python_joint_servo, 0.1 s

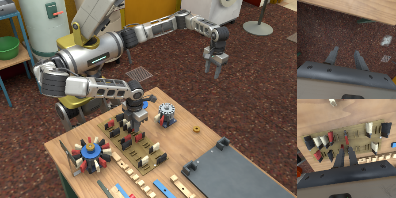R joints 119 17 -118 100 -64 68 -18, 412 -40 101, 0 0 -100, 100 -1 0, 15. L joints 120 68 -108 87 -79 101 -76, 441 420 186, 0 -1 -100, -100 7 0, 50. Torso joints 398. Base. Camera 1052 -566 1010, -54 51 -67, 67 74 2
right.servo_j([2.077, 0.294, -2.068, 1.751, -1.123, 1.186, -0.316])
right.gripper.move(0.015)
left.servo_j([2.097, 1.179, -1.882, 1.510, -1.382, 1.757, -1.320])
left.gripper.move(0.050)
torso.move(0.398)
base.move(0.000, 0.000, 0.000)

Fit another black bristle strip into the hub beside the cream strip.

right.servo_j([2.086, 0.406, -2.143, 1.826, -1.164, 1.148, -0.342])
left.servo_j([2.100, 1.178, -1.881, 1.507, -1.381, 1.760, -1.322])
torso.move(0.396)
